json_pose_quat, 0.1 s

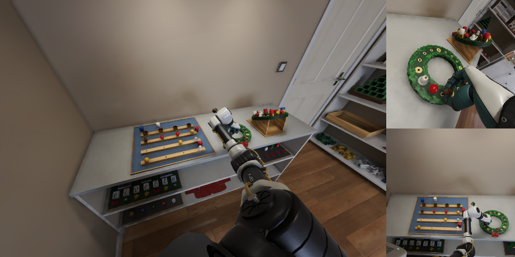R 401 -704 890, 0 0 -100, -17 -99 0, 17, tips 15 29 124, 24 61 126, 6 61 125, -10 43 56, -22 42 51. Base. Camera 71 -64 1473, 58 -52 -63, -66 -75 2
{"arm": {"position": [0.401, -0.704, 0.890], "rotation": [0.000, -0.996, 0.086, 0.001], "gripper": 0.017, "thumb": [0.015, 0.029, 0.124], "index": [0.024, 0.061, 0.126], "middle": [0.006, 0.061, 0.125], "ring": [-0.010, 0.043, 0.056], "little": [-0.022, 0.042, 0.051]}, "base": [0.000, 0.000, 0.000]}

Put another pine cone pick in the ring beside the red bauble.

{"arm": {"position": [0.401, -0.704, 0.885], "gripper": 0.002, "thumb": [0.016, 0.044, 0.120], "index": [0.022, 0.052, 0.123], "middle": [0.006, 0.053, 0.122], "little": [-0.021, 0.041, 0.051]}}
